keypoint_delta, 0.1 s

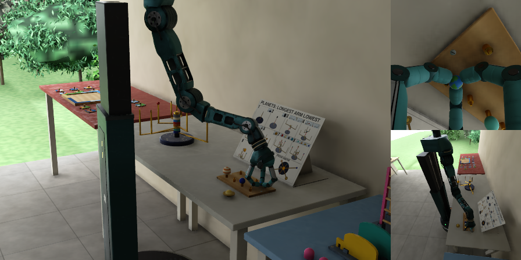R 260 751 1801, 0 100 0, -73 0 68, 13, tips 0 -14 136, 13 7 136, -13 8 136. Base. Camera 769, 0 28 96, 100 0 0

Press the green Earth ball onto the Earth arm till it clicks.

R499464502491500509509500491t500502499i495497498m504497498 B500500500
